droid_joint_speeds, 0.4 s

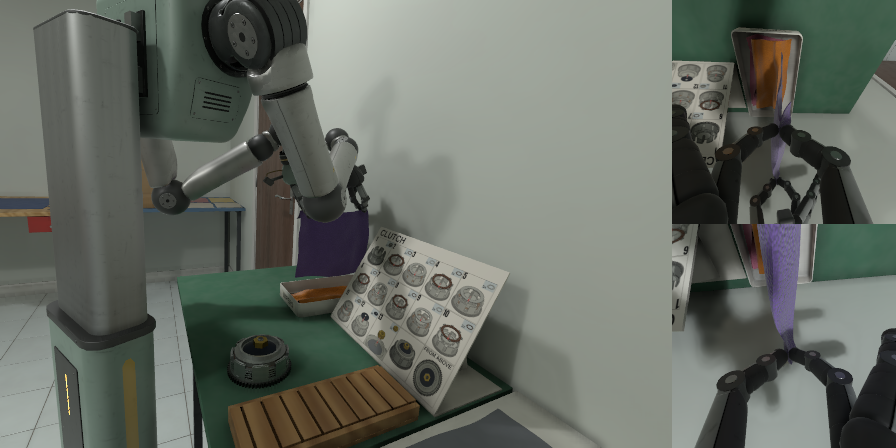R joints 27 3 -23 98 -28 -111 -16, 607 -133 298, 35 -27 -90, 47 88 -8, 0, tips 0 -5 142, 23 102 129, 0 13 146, -23 102 129. L joints 8 -1 -41 122 -8 -110 -70, 430 -32 298, 32 -12 -94, 46 88 5, 0, tips 0 4 142, 23 -102 129, 0 -13 146, -23 -102 130. Torso joints 942. Base. Camera -353 -710 458, 80 57 -19, 59 -81 7

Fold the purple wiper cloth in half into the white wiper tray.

[0.00, 0.00, 0.00, 0.00, 0.00, 0.00, 0.00, 1.00, 0.000, 0.000, 0.000, 0.000, 0.000, 0.000, 0.000, 0.000, 0.000, 0.000, 0.000, 0.000, 0.00, 0.00, 0.00, 0.00, 0.00, 0.00, 0.00, 1.00, 0.000, 0.000, 0.000, 0.000, 0.000, 0.000, 0.000, 0.000, 0.000, 0.000, 0.000, 0.000, 0.000, 0.000, 0.000, 0.000]
